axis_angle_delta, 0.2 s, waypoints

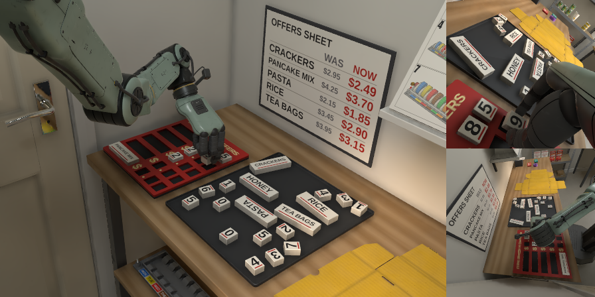R 483 361 52, 1 -2 -100, 29 -96 2, 12, tips 19 33 149, 21 76 150, 8 52 87, -14 49 77. Camera 100 -685 775, 32 78 -53, 93 -36 2

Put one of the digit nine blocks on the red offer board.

position: 0.0 -0.1 -0.8; rotation: 0.84 0.34 -0.43 2.3; gripper: 0.9; thumb: 0.0 0.2 0.0; index: 0.0 -0.2 -0.1; middle: 0.0 0.0 0.0; ring: 0.0 0.0 0.0
